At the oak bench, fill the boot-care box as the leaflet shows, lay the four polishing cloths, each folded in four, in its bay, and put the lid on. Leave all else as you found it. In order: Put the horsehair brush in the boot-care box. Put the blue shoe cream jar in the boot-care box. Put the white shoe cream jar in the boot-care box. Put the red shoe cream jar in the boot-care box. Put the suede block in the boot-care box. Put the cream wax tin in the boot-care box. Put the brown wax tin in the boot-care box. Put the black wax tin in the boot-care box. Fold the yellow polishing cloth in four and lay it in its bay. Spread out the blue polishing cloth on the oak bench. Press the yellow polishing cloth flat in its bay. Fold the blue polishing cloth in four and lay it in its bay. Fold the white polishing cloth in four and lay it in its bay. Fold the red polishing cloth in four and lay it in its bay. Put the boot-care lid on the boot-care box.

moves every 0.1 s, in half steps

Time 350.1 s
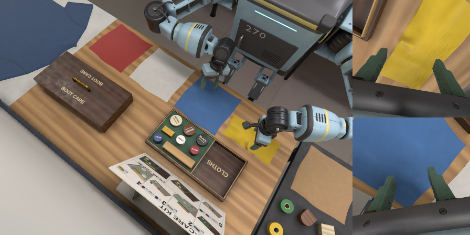C565 R551718386489598484403486478054e492666436 L599725326501600501532499595078e675661318

R517504490492518499503 L487498499502536501496
R520504489492516499500 L487496501502536501500
R520504489494516499500e513506480 L488496501504532500500
R511504494496510498500 L494498499503518499500
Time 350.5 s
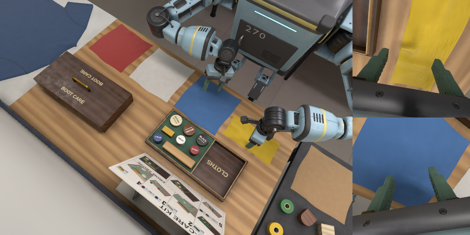C565 R555719383487597480401485494057e495669432 L596725327501600503559497581074e672660317

L498500499500506500500
L499502502
R500500500
hold
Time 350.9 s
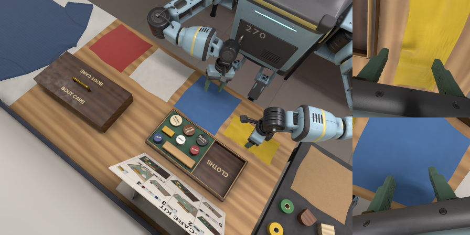C565 R556719383487597479401486495057e495669432 L596725327501600503561497579074e672660317

hold
R509502495496508500500 L496500500503514499497
R518504488494516499500 L488498501504530500500
R522506485492518499500 L486498503506536501500
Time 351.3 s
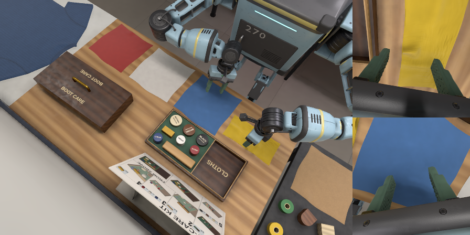C565 R558719381485596477401486503057e497670429 L594724327502600505572496570071e671660317

R522506485492518499500 L487500501506536501500
R523506488492518499500 L486500503504536500500
R523506488493518497500 L486500503504534502496
R521506487493516497500 L486500503504534502500
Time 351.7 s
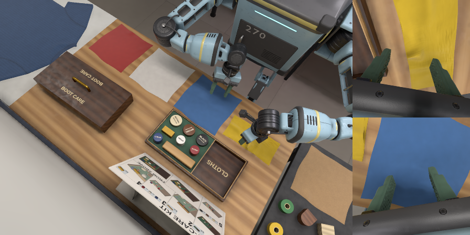C565 R563721379484595474402487516057e501674425 L592724327503600507586494550067e667660317

R521506487492516499503 L486502503504534500500
R521506487492518499500e520510478 L487502505504534500500
R521506487492518499500e520496474 L489502506504534500496e480496500
R522504485492518499500e517484470 L489502504504536500500e482494501
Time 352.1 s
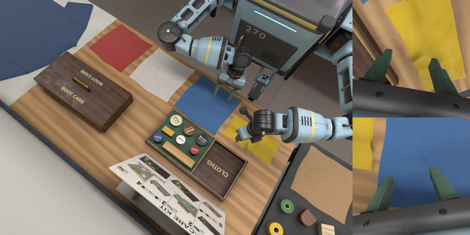C565 R568722375480593470406490531060e506676420 L589725328505599510597492522063e663661317

R522504485490518498500e519482471 L490502502504536500500
R519506486492516499500e519492476 L491504505504534500500
R520506485493516497500e522494475 L489502504504534500500
R527508477493516497500e530498472 L489504504505534502500
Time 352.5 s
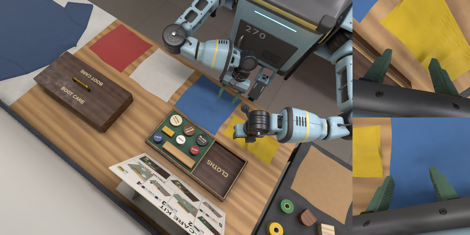C565 R572724372477592467410494544060e510673414 L586726329509599511600492495063e659660318

R537510470495512498500e539492465 L488506508505534502497
R543512462496510498500e546486459 L489508510506534501500
R545514456496510498500e550494461 L491510511508534501500
R546514455496510498500 L493510512507534503500
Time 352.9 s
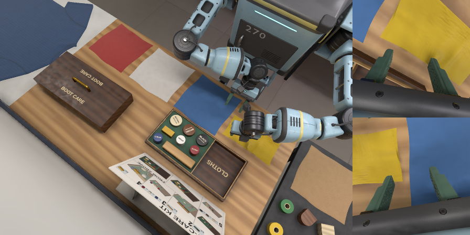C565 R580726364475591466414496551060e520672406 L584727331510598514596494472060e655661319

R547512453495510498500 L494510513505534502500
R547512453495510498500 L496512514506534501500
R545512456496510498500 L496512514508534501500
R536510463496508498500 L498510510505526502500
